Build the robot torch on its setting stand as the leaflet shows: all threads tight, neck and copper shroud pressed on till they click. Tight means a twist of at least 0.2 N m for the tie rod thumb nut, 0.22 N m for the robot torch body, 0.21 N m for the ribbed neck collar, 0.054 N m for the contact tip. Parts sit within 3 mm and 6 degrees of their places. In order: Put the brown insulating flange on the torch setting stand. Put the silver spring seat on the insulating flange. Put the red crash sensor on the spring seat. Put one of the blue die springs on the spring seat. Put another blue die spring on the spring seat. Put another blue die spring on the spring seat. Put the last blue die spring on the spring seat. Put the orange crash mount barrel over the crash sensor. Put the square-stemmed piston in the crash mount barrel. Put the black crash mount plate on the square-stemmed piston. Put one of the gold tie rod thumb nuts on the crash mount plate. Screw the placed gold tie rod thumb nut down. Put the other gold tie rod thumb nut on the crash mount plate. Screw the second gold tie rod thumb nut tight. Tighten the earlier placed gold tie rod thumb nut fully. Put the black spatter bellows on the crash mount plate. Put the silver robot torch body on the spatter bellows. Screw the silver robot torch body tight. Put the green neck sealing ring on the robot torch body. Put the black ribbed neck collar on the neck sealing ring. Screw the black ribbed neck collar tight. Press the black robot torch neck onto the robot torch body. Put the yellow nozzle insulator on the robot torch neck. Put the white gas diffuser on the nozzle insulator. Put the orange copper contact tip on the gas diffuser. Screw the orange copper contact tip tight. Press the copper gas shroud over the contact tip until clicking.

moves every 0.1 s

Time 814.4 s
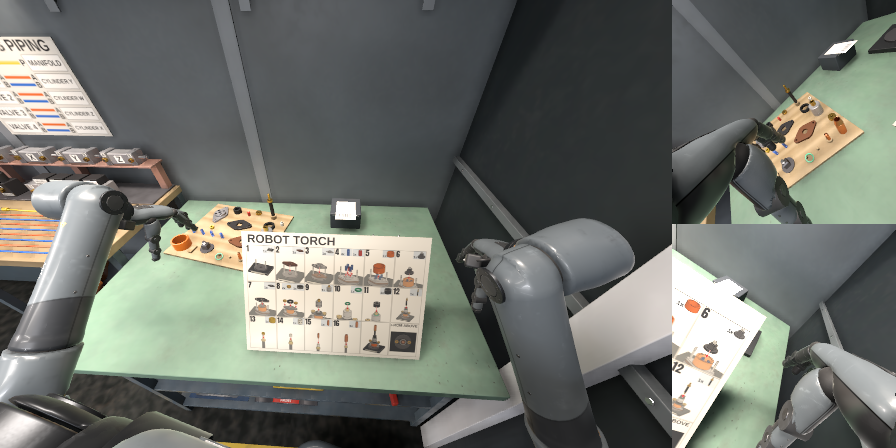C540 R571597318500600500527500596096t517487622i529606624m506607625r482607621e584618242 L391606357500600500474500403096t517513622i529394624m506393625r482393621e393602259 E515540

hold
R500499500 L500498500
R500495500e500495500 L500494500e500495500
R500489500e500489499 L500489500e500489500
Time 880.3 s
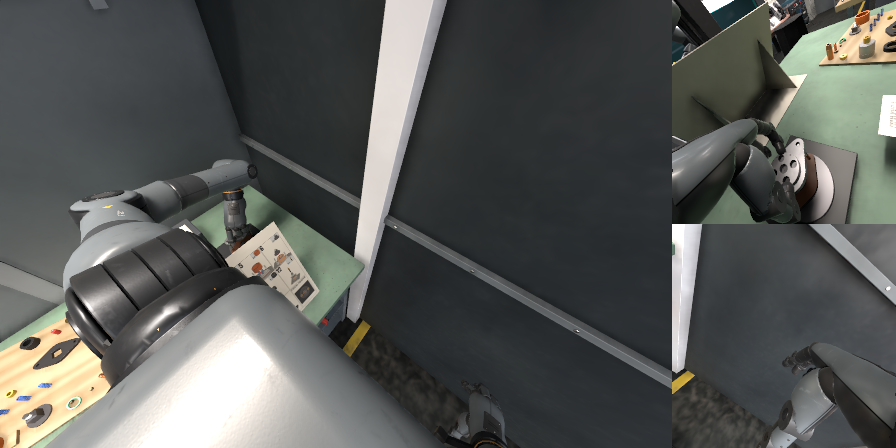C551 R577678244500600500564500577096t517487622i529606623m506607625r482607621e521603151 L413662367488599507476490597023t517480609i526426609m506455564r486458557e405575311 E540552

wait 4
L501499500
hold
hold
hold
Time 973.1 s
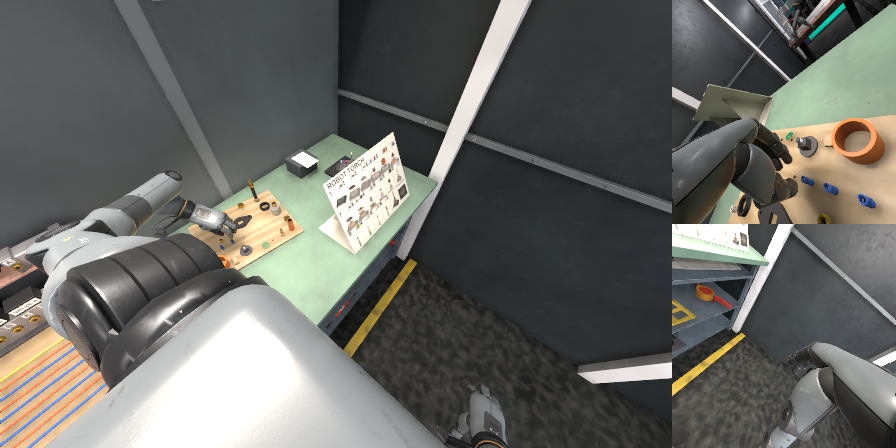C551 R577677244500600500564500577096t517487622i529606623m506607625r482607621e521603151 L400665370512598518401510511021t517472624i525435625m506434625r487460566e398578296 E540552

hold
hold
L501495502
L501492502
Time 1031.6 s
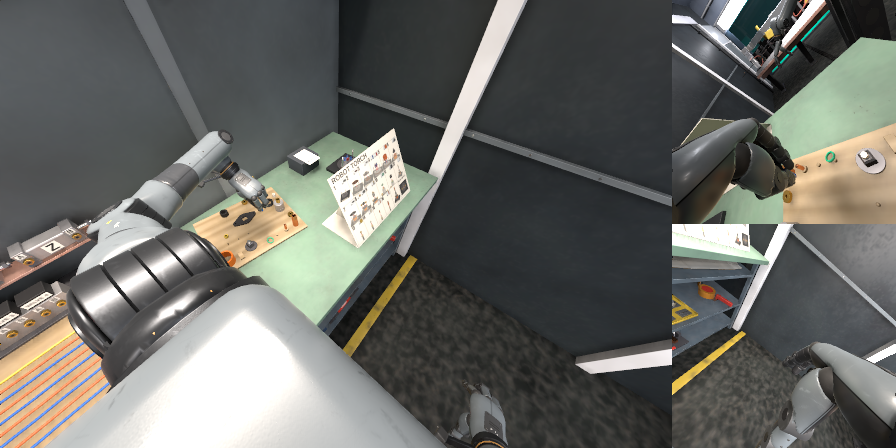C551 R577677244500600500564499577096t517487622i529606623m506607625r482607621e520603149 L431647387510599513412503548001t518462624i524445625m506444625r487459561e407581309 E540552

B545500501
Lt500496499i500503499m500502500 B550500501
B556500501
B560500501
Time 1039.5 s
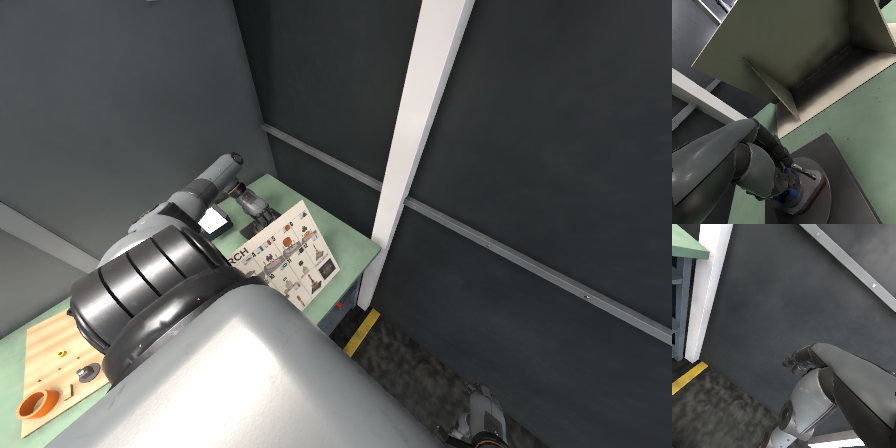C551 R577677244500600500564500577096t517487622i529606623m506607625r482607621e521603151 L430667383510599506412506547005t516463624i525441625m506442625r487459561e417588315 E540552

L500499500i500499500
L500497500
L500495500
L500493500
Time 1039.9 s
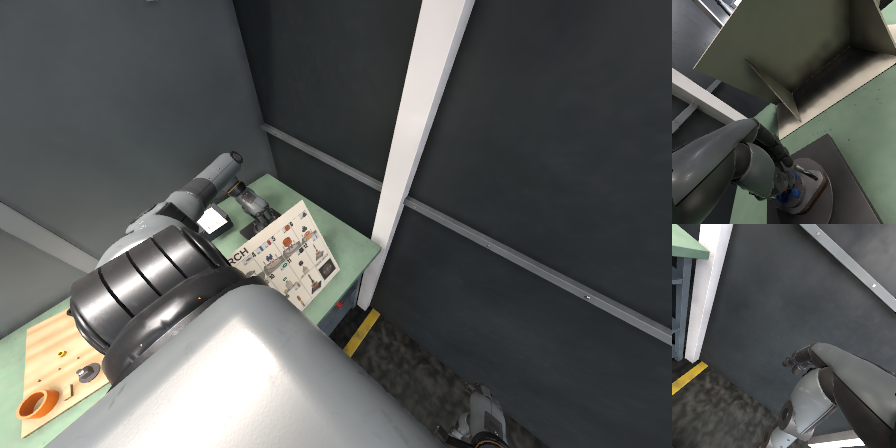C551 R577677244500600500564500577096t517487622i529606623m506607625r482607621e521603151 L430665384510599506412506547005t516463624i525440625m506442625r487459561e416588315 E540552

L500491499
L500488500
L501489500
L500494500
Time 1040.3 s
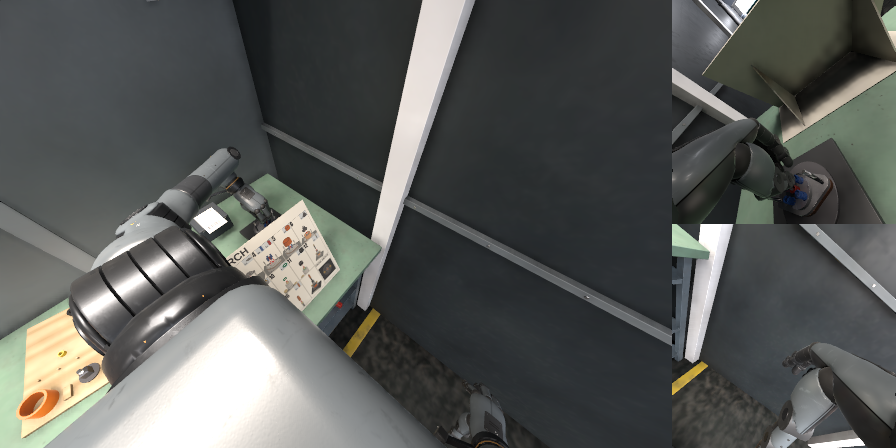C551 R577677244500600500564500577096t517487622i529606623m506607625r482607621e521603151 L431661383510599506412506547005t516463624i525440625m506442625r487459561e414586313 E540552

L500498500
hold
hold
Lt501506500i500498500m500496500r500500506
Lt501511500i501492500m500490500
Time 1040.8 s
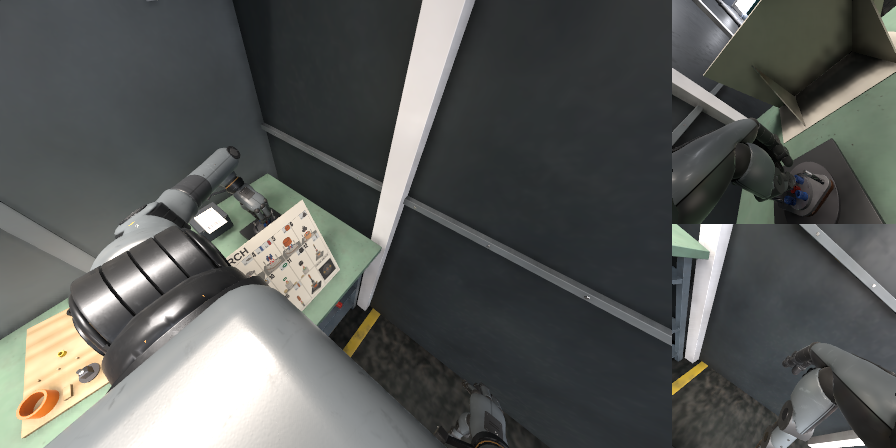C551 R577677244500600500564500577096t517487622i529606623m506607625r482607621e521603151 L430661383510599506412506547009t517465624i525439625m506440625r487459564e414586313 E540552

Lt500516500i501487500m500485500r500501505
Lt500517500i502484500m500483500
Lt500518500i502483500m500483500
Lt500518500i502483500m500483500
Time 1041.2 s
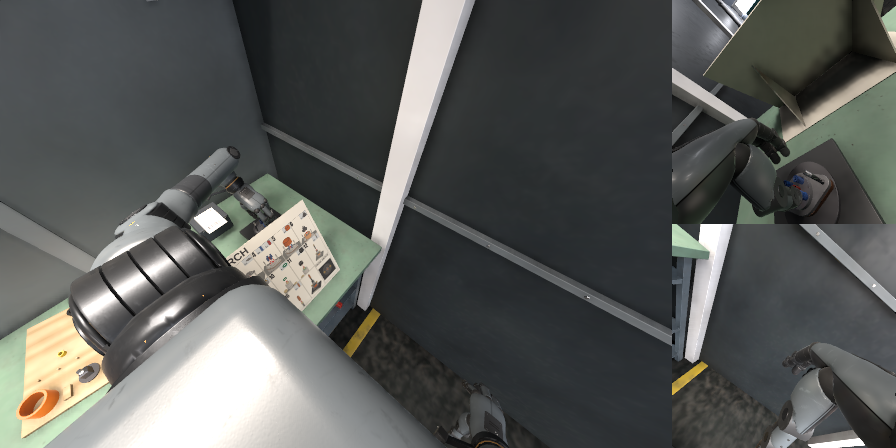C551 R577677244500600500564500577096t517487622i529606623m506607625r482607621e521603151 L430661383510599506412506547051t517486624i527419625m506419625r487460567e414586313 E540552

hold
hold
hold
Lm500499500
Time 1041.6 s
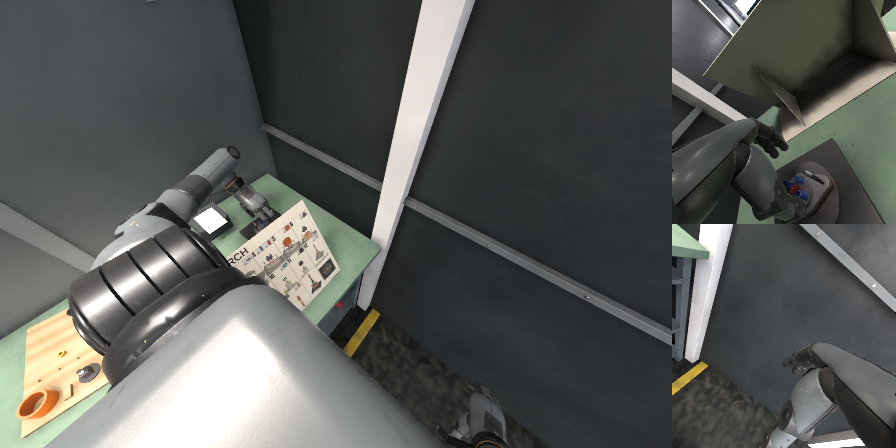C551 R577677244500600500564500577096t517487622i529606623m506607625r482607621e521603151 L430661383510599506412506547069t517496624i527411625m506411625r487460567e414586313 E540552

L499495498
L496482494499502502500
L490476487498504504500
L483484477496507506500e481484487
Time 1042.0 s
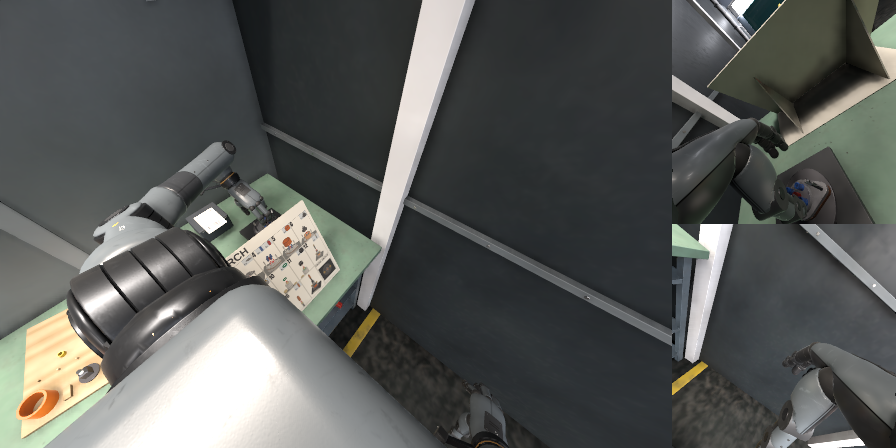C551 R577677244500600500564500577096t517487622i529606623m506607625r482607621e521603151 L427654379506600504414503551070t517496624i527411625m506410625r487460567e409583310 E540552

L481498474496508507500
L487510482497505505500
L494514492498502502500
L498509498
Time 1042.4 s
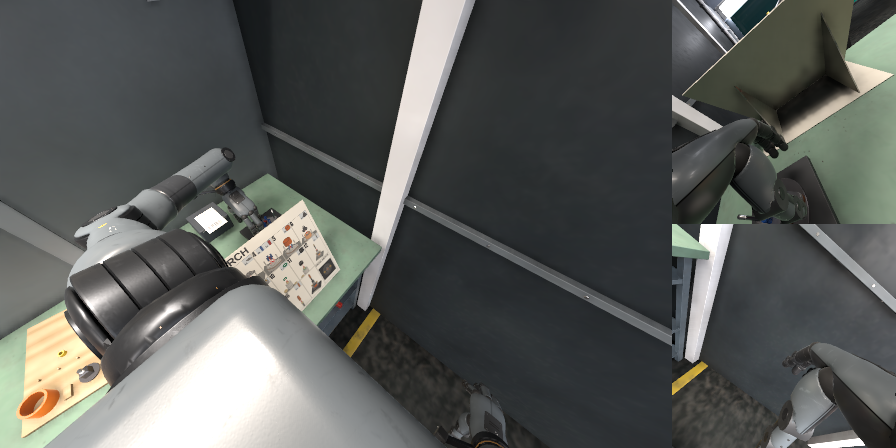C551 R577677244500600500564500577096t517487622i529606623m506607625r482607621e521603151 L422657372500600500417500556070t517496624i527411625m506410625r487460567e406581307 E540552

hold
hold
hold
hold
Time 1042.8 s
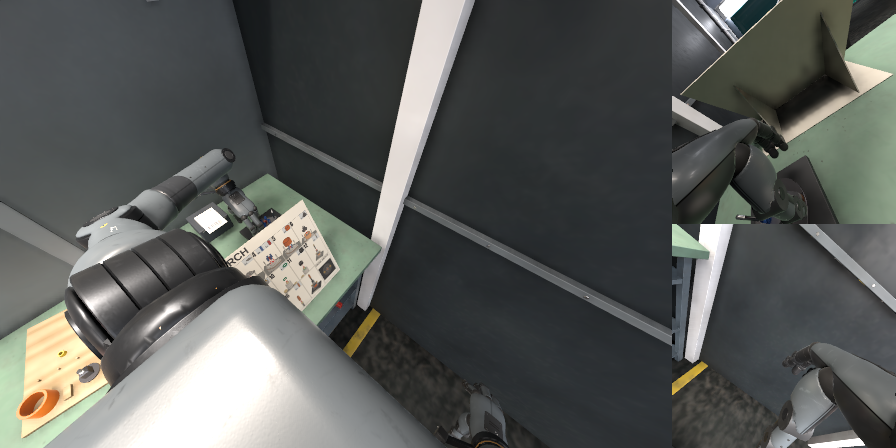C551 R577677244500600500564500577096t517487622i529606623m506607625r482607621e521603151 L422657373500600500417500556070t517496624i527411625m506410625r487460567e406581307 E540552

hold
B497500500
B492500500
B485500500
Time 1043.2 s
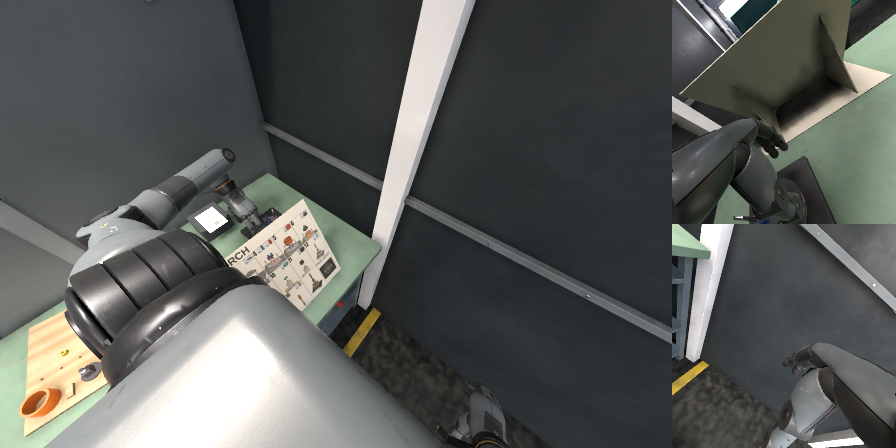C551 R577677243500600500564500577096t517487622i529606623m506607625r482607621e521603151 L422657372500600500417500556070t517496624i527411625m506410625r487460567e406581307 E540552

B478500500
B472500500
B466500500
B460500500
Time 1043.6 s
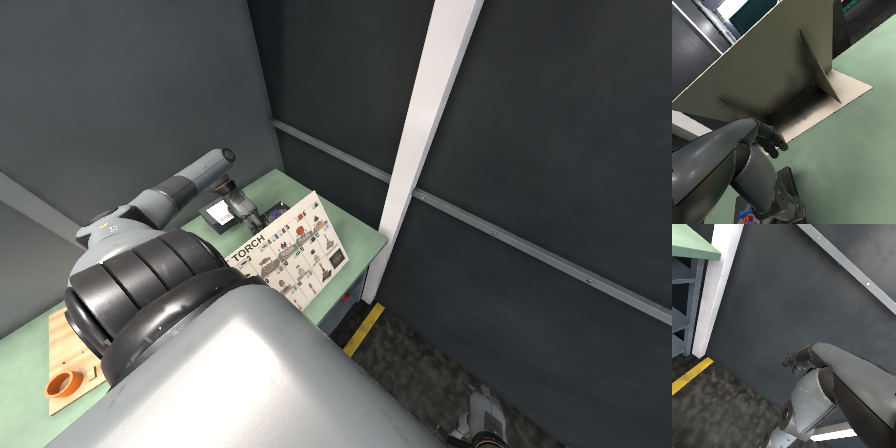C551 R577677244500600500564500577096t517487622i529606623m506607625r482607621e522603152 L422657372500600500417500556070t517496624i527411625m506410625r487460567e407581308 E540552

L500500499 B454500500
B449500500
B444500500
B440500500
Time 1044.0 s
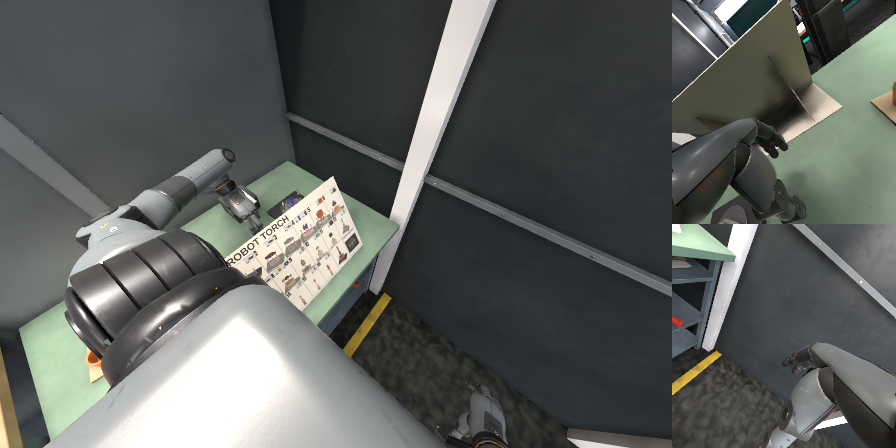C551 R577677244500600500564500577096t517487622i529606623m506607625r482607621e523603153 L422657372500600500417500556070t517496624i527411625m506410625r487460567e408581309 E540552

B436500499
B434500499
B432500499
B430500500
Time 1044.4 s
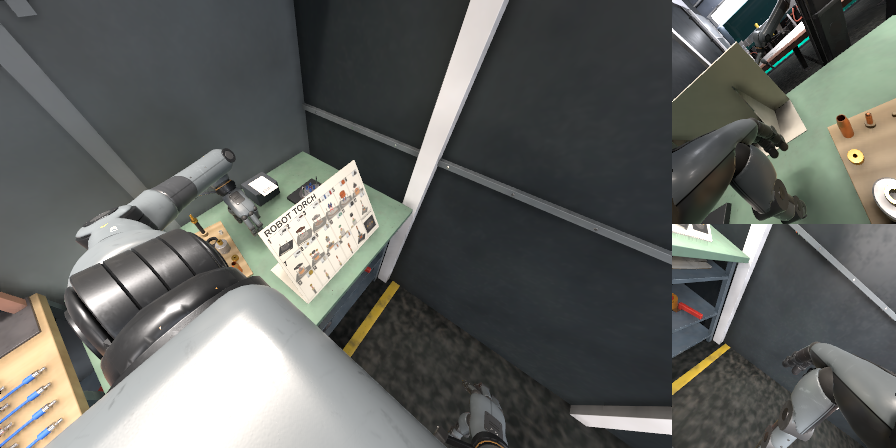C551 R577677244500600500564500577096t517487622i529606623m506607625r482607621e524603154 L422657372500600500417500556070t517496624i527411625m506410625r487460567e408581310 E540552

B428500500
B427500500
B429500500
B429500500
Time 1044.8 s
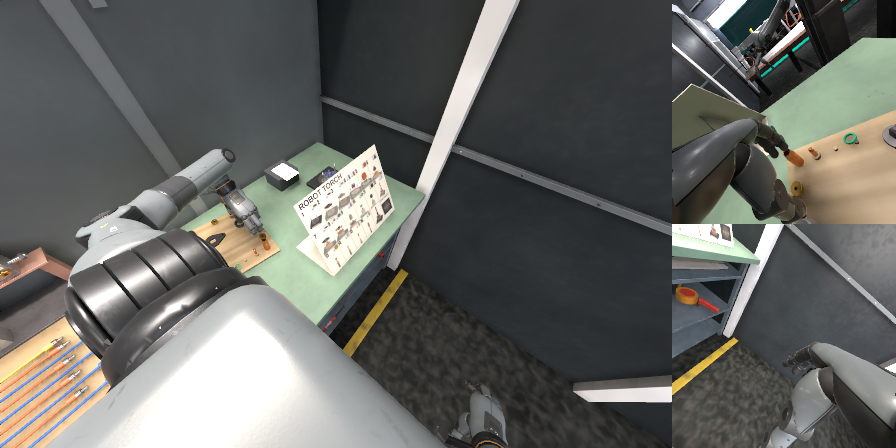C551 R577677244500600500564499577096t517487622i529606623m506607625r482607621e524603154 L422657373500600500417500556070t517496624i527411625m506410625r487460567e408581310 E540552

B431500499
B433500499
B436500499
B439500500
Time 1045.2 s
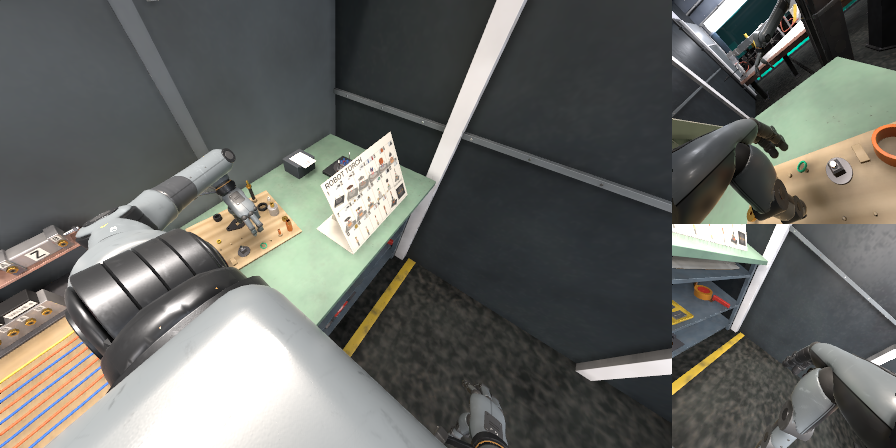C551 R577677244500600500564499577096t517487622i529606623m506607625r482607621e523603154 L422657373500600500417500556070t517496624i527411625m506410625r487460567e408581310 E540552

B443500500
B447500500
B453500500
B458500500
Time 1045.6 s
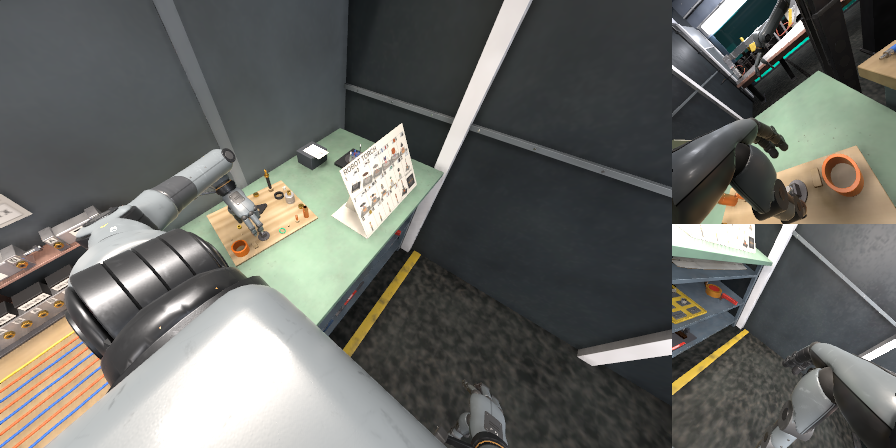C551 R577677244500600500564499577096t517487622i529606623m506607625r482607621e523603153 L422657373500600500417500556070t517496624i527411625m506410625r487460567e408581309 E540552

B464500500
B470500500
B476500500
B483500500
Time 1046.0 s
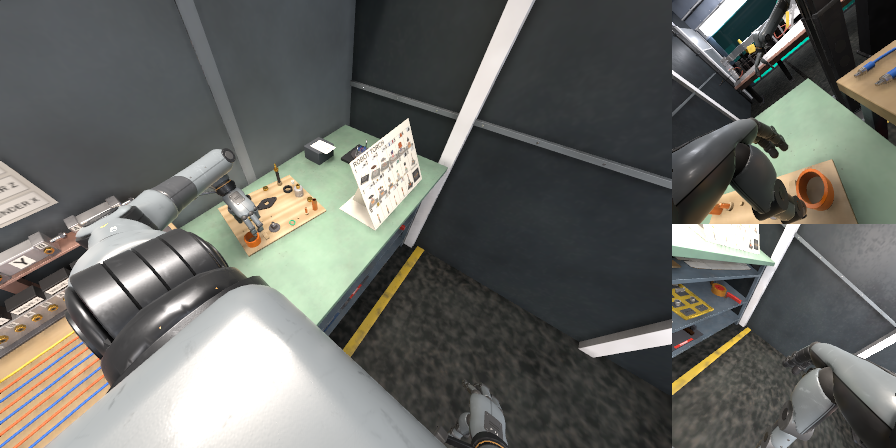C551 R577677244500600500564499577096t517487622i529606623m506607625r482607621e522603152 L422657373500600500417500556070t517496624i527411625m506410625r487460567e407581308 E540552

B490500500
hold
hold
hold
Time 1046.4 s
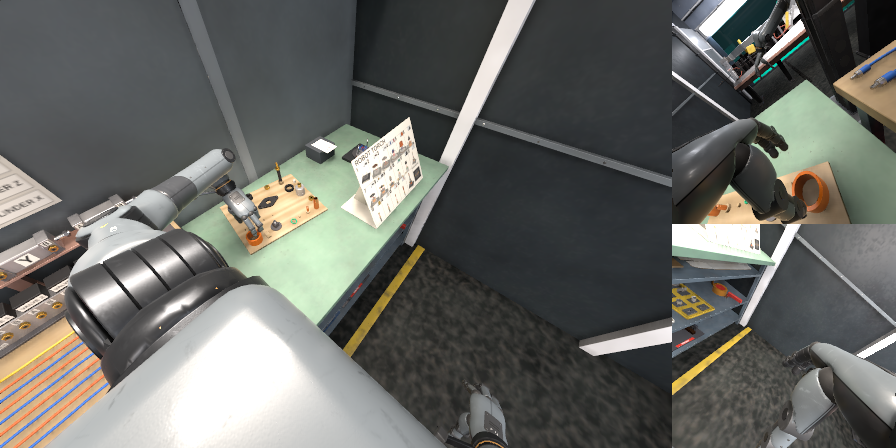C551 R577677244500600500564500577096t517487622i529606623m506607625r482607621e521603151 L422657372500600500417500556070t517496624i527411625m506410625r487460567e405581307 E540552

hold
hold
hold
hold
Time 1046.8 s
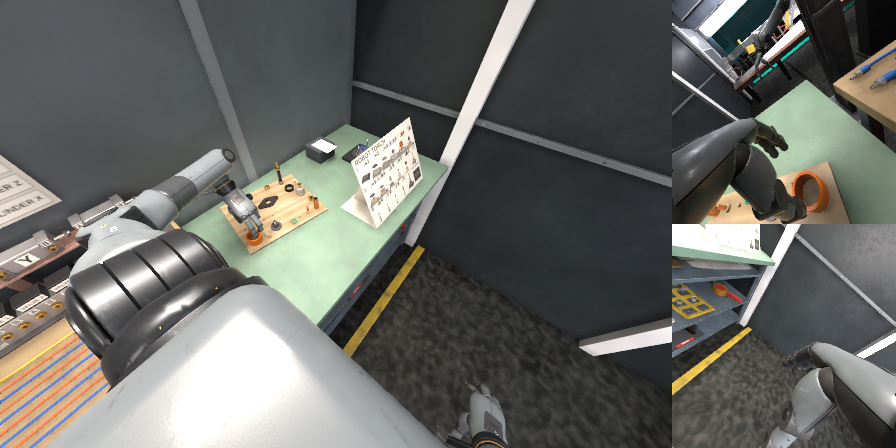C551 R577677244500600500564500577096t517487622i529606623m506607625r482607621e521603151 L422657373500600500417500556070t517496624i527411625m506410625r487460567e406581307 E540552

hold
L499509503
L498517504
L498518503
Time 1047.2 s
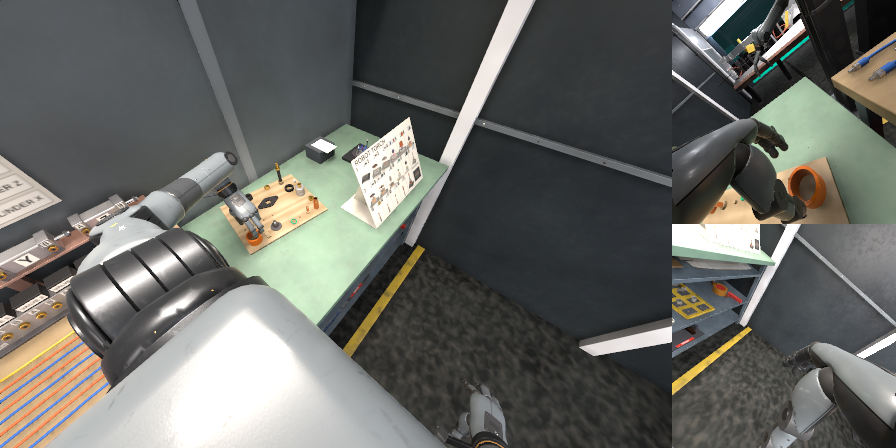C551 R577677244500600500564500577096t517487622i529606623m506607625r482607621e521603151 L421662374500600500417500556070t517496624i527411625m506410625r487460567e408583309 E540552

L499514502
L500507501
L500502500
hold
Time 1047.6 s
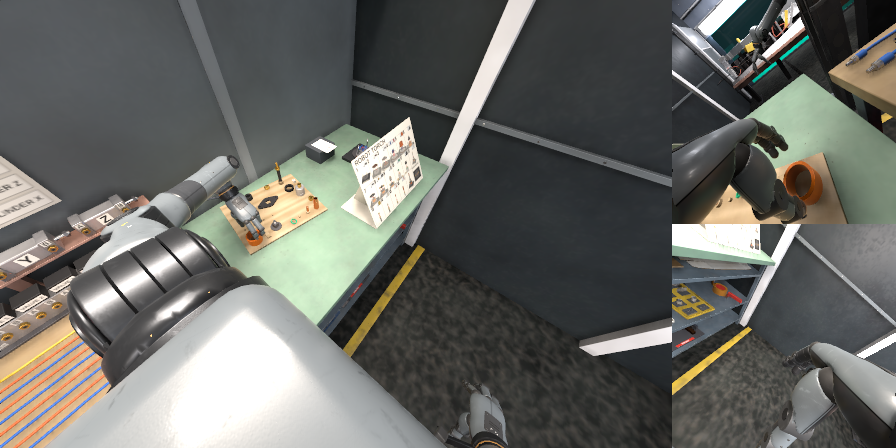C551 R577677244500600500564500577096t517487622i529606623m506607625r482607621e521603151 L421665374500600500417500556070t517496624i527411625m506410625r487460567e410585310 E540552

hold
hold
L500510500
L500520500
L500522500
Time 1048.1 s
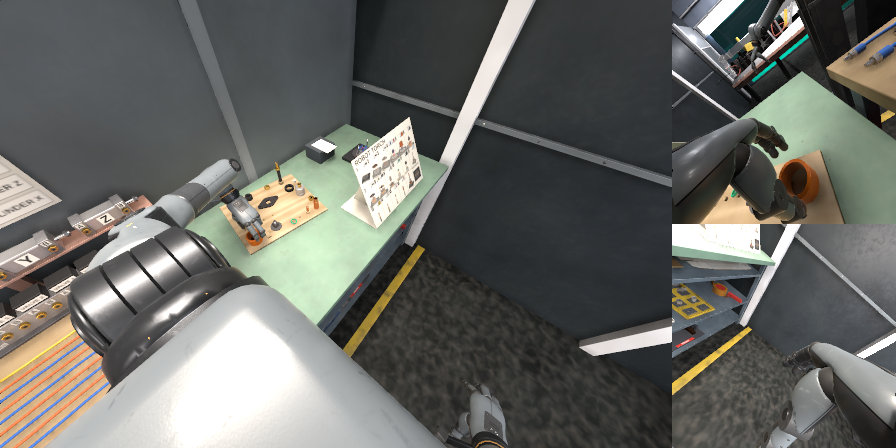C551 R577677244500600500564500577096t517487622i529606623m506607625r482607621e521603151 L421669374500600500417500556070t517496624i527411625m506410625r487460567e413587312 E540552

L499518500
L500513499
L500508499
L500504500
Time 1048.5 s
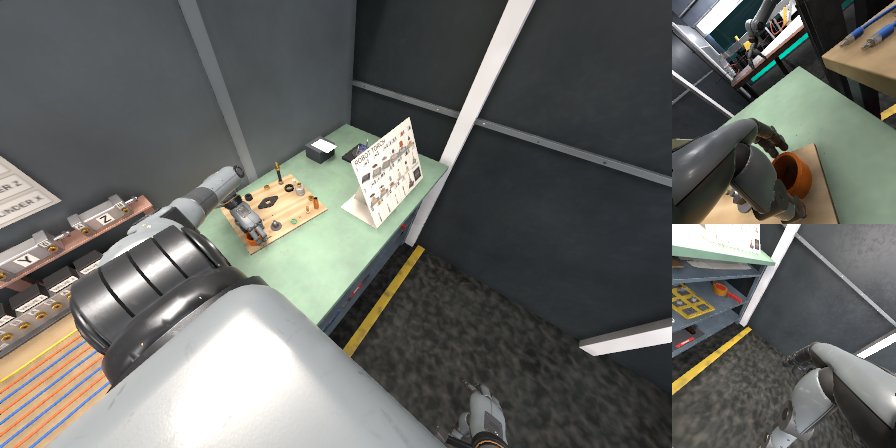C551 R577677244500600500564500577096t517487622i529606623m506607625r482607621e521603151 L421676374500600500417500556070t517496624i527411625m506410625r487460567e417589314 E540552

hold
hold
hold
Lt500495500i500505500m500505500
hold
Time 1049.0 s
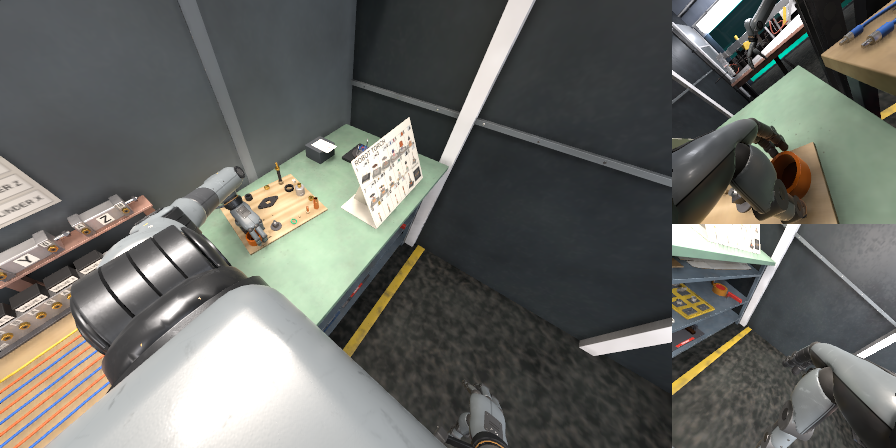C551 R577677244500600500564500577096t517487622i529606623m506607625r482607621e521603151 L421676374500600500417500556067t517495624i527412625m506411625r487460567e417589314 E540552

Li500505500m500505500
Lt500496500i500505500m500505500
Lt500496500i500505500m500505500
Lt500496500i500505500m500505500
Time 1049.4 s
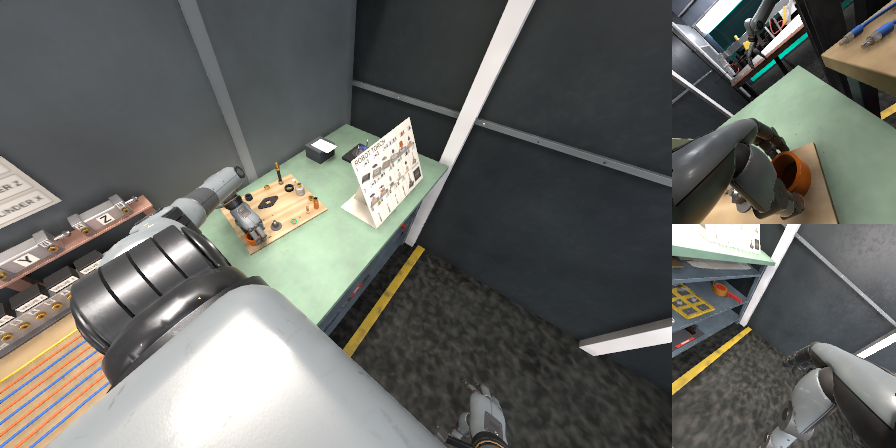C551 R577677244500600500564500577096t517487622i529606623m506607625r482607621e521603151 L421676374500600500417500556055t517490624i527419625m506418625r487460567e417589314 E540552

Lt500496500i500505500m500505500
Lt500499500i500501500m500501500
Lt500494500i500502500m500502499r500500498
Lt501489499i500504500m500504499r500500497
Lt501486499i500505500m500506499r500500497
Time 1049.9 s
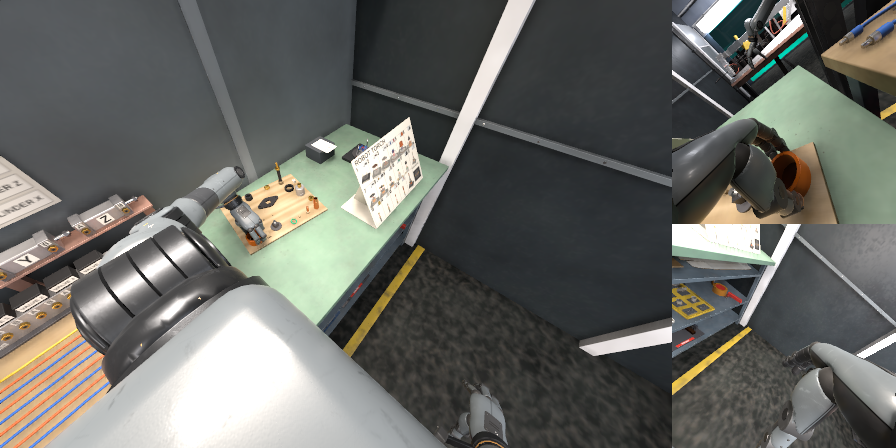C551 R577677244500600500564500577096t517487622i529606623m506607625r482607621e521603151 L421676374500600500417500556051t517488624i526421625m506420625r487460565e417589314 E540552

Lr500500497
Lt501486498i499508499m500508498r500500497
Lr500500497
Lr500500497
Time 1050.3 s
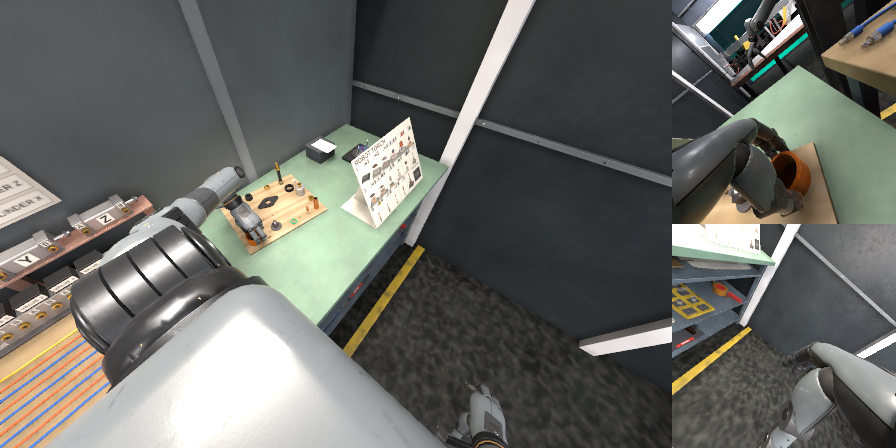C551 R577677244500600500564500577096t517487622i529606623m506607625r482607621e521603151 L421676374500600500417500556050t517488623i526421625m506421624r487460561e417589314 E540552

hold
Lr500499497
L500498500
L500495500
L502486504500495500500t501486499r500499499
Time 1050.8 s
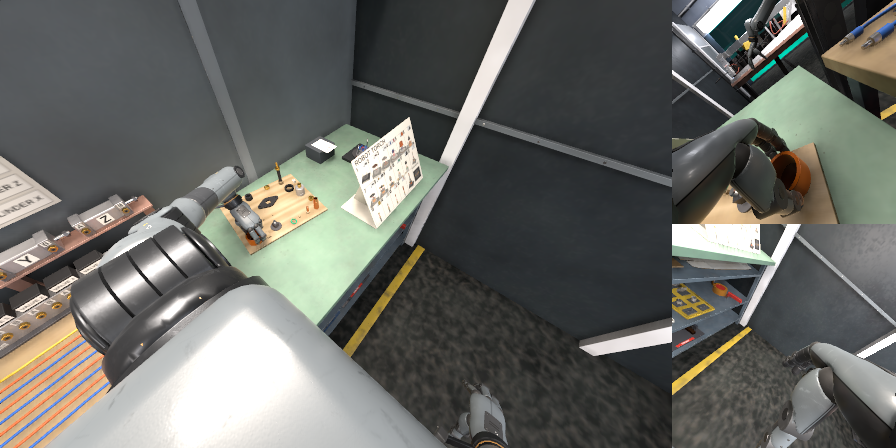C551 R577677244500600500564500577096t517487622i529606623m506607625r482607621e521603151 L421675374500600500417500556050t517488623i526421625m506421624r487459558e417589313 E540552

L507475510500487500500
L511465517500479500500
L515459523500473500500r500499499
L517459526500470500500e484487491
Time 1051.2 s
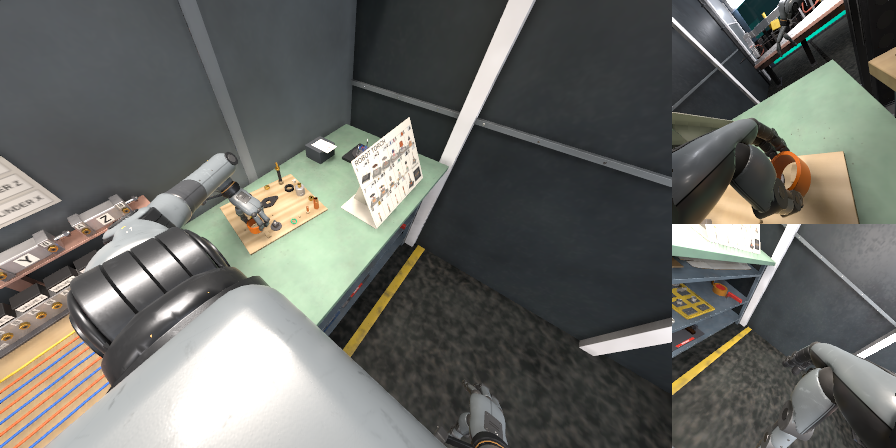C551 R577677244500600500564500577096t517487622i529606623m506607625r482607621e521603151 L426661381500600500405500530050t517488624i526421625m506421624r487458557e410585309 E540552

L517463525500471500500e486487491
L514470520500476499500
L511478515501482499500
L506488509501489500500
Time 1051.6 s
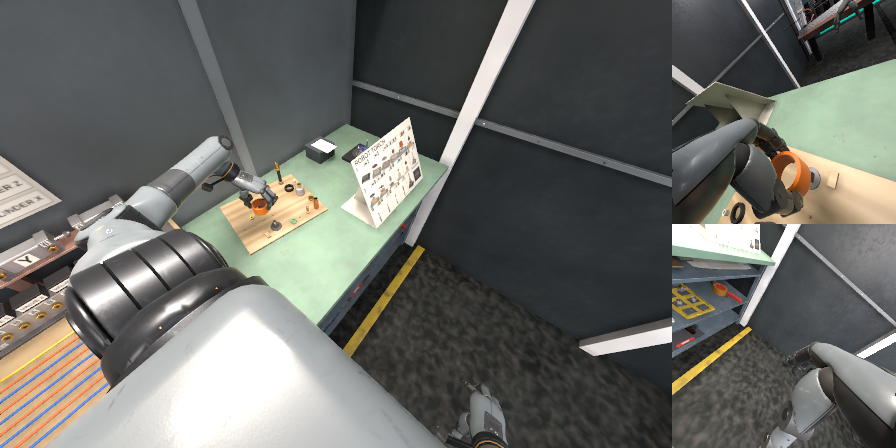C551 R577677244500600500564500577096t517487622i529606623m506607625r482607621e521603151 L432648390500600500400500494050t517488624i526421625m506421624r486457556e405581306 E540552

L502495503
hold
hold
hold
hold
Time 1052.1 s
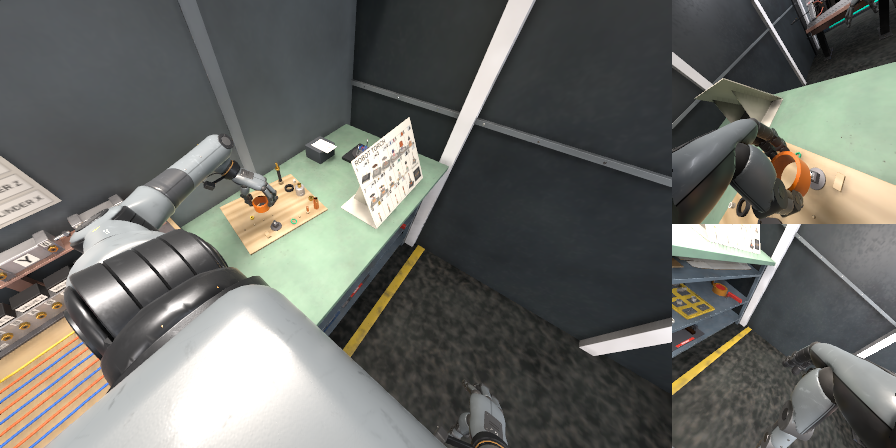C551 R577677244500600500564500577096t517487622i529606623m506607625r482607621e521603151 L432647391500600500401500490050t517488624i526421625m506421624r486457556e405581306 E540552

B502500500
B506500500
B513500500
B520500500
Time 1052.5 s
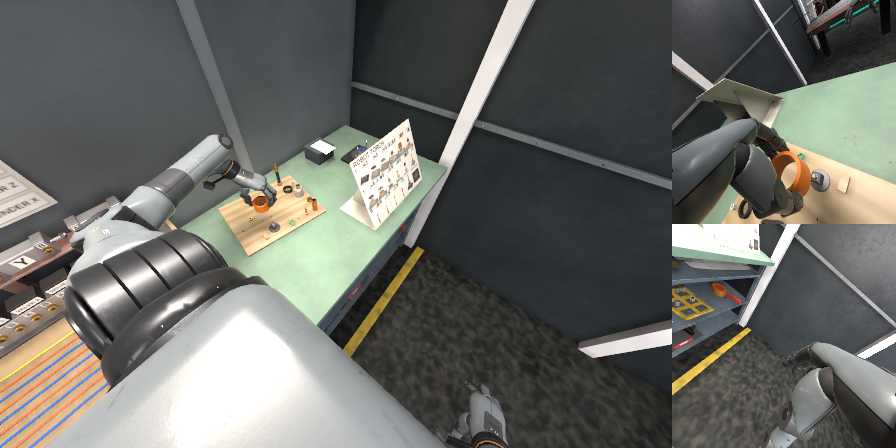C551 R577677244501600501564499577096t517487622i529606623m506607625r482607621e521603151 L433647391500600500401500490050t517488624i526421625m506421624r486457556e405581306 E540552

B527500500
L502500502 B534500500
B540500501
B545500501
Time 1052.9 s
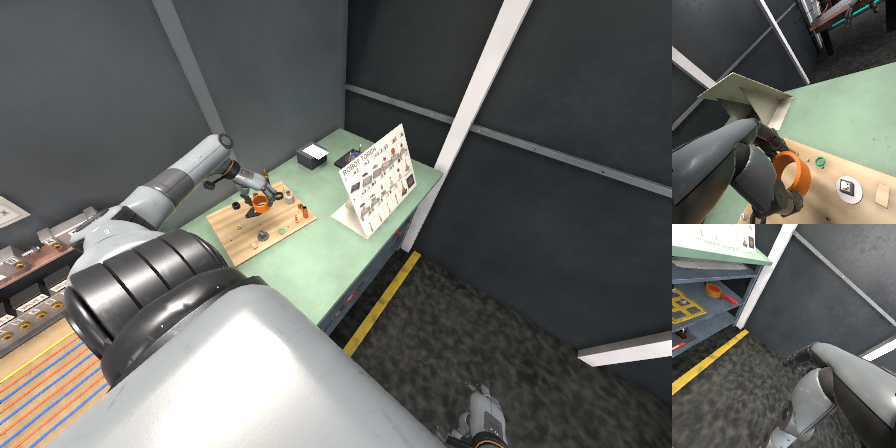C551 R577677244500600500564499577096t517487622i529606623m506607625r482607621e520603149 L432647391500600500401500490050t517488624i526421625m506421624r486457556e403581304 E540552

B550500501
B555500501
B560500501
B564500501
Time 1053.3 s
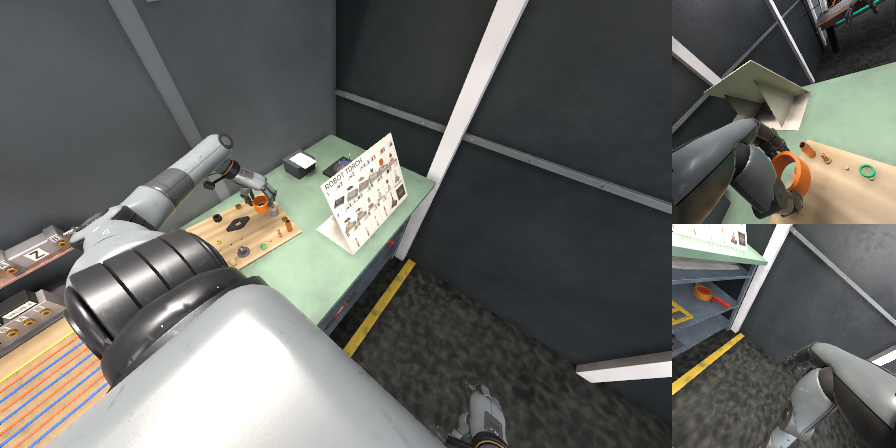C551 R577677244500600500564499577096t517487622i529606623m506607625r482607621e519603149 L433647391500600500400500490050t517488624i526421625m506421624r486457556e403581303 E540552

B566500501
B568500501
B571500501
B572500501
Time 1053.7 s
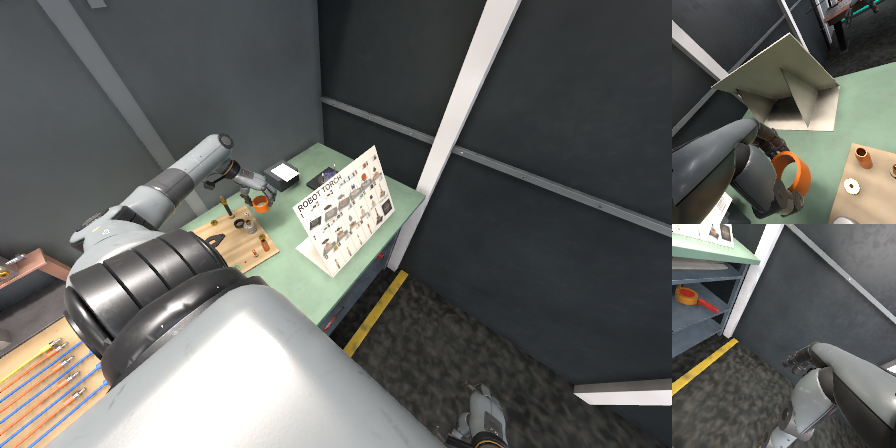C551 R577677244500600500564500577096t517487622i529606623m506607625r482607621e519603148 L432647391500600500400500490050t517488624i526421625m506421624r486457556e402581303 E540552

B572500501
B572500501
B570500501
B569500501
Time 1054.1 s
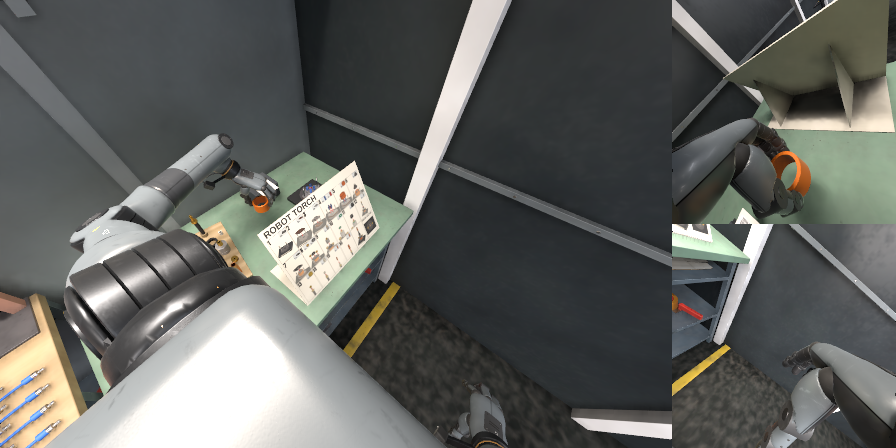C551 R577677244500600500564500577096t517487622i529606623m506607625r482607621e518603148 L432647391499600500401499490050t517488624i526421625m506421624r486457556e402581303 E540552

B566500501
B563500501
B559500501
B556500501
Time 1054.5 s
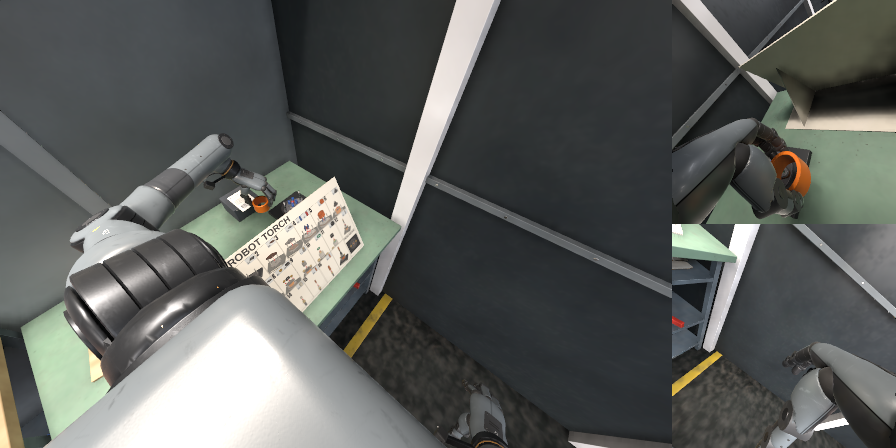C551 R577677244500600500564500577096t517487622i529606623m506607625r482607621e519603148 L432647391499600500401499490050t517488624i526421625m506421624r486457556e402581303 E540552

B551500501
B546500501
B540500501
L499499499500500499500 B534500501
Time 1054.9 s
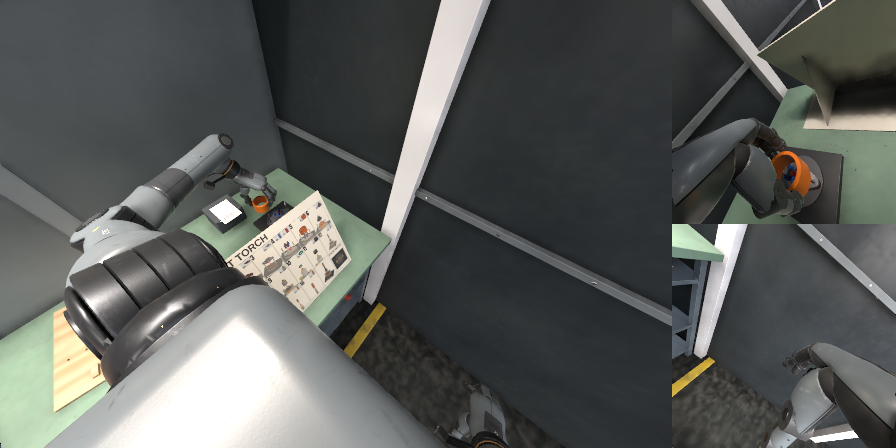C551 R577677244500600500564500577096t517487622i529606623m506607625r482607621e519603149 L432647391500600500400500490050t517488624i526421625m506421624r486457556e403581304 E540552

B527500500
B521500500
B514500500
L499499498 B507500500
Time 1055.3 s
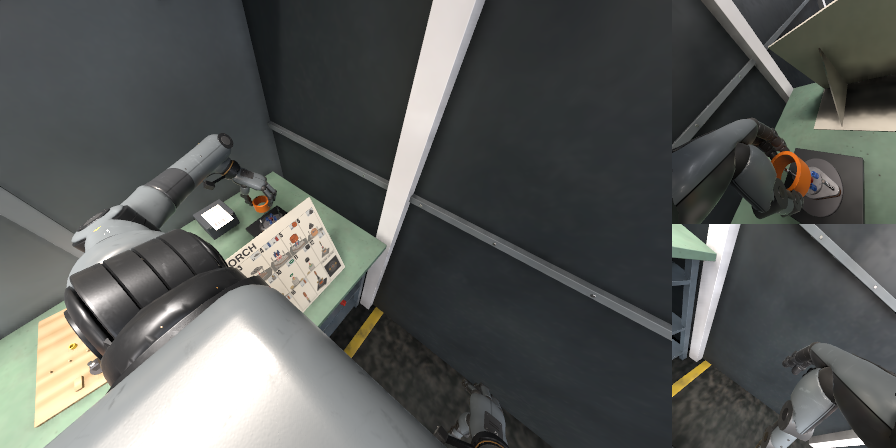C551 R577677243500600500564500577096t517487622i529606623m506607625r482607621e520603150 L432647391500600500400500490050t517488624i526421625m506421624r486457556e404581305 E540552

hold
hold
hold
hold
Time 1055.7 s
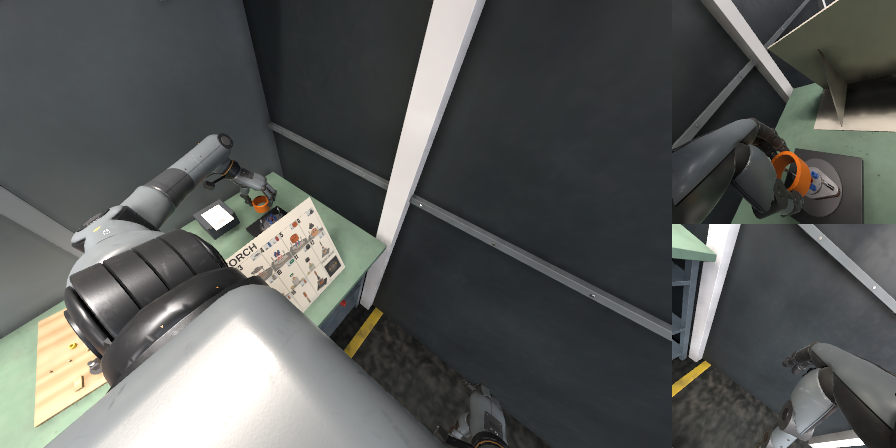C551 R577677244500600500564500577096t517487622i529606623m506607625r482607621e521603151 L432647391500600500400500490050t517488624i526421625m506421624r486457556e405581306 E540552

hold
L507512501
L513523500500501500500
L510526499
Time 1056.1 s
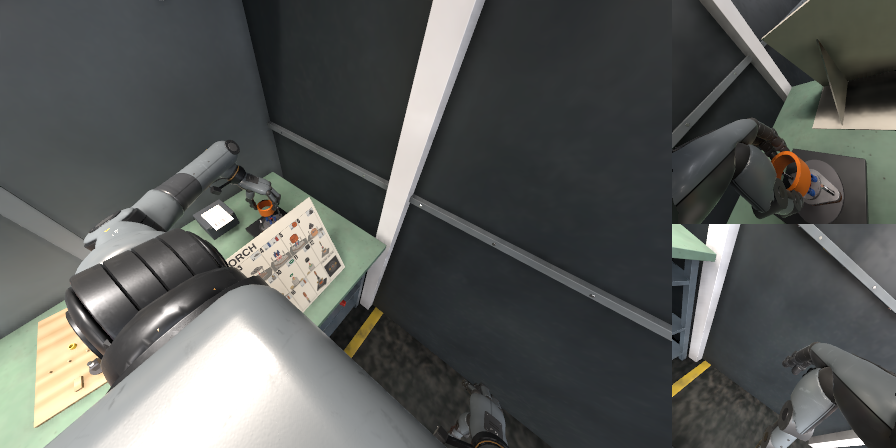C551 R577677244500600500564500577096t517487622i529606623m506607625r482607621e521603151 L436653391500600500400500491050t517488624i526421625m506421624r486457556e407583307 E540552

L504522500
L502513500
L500503500
hold
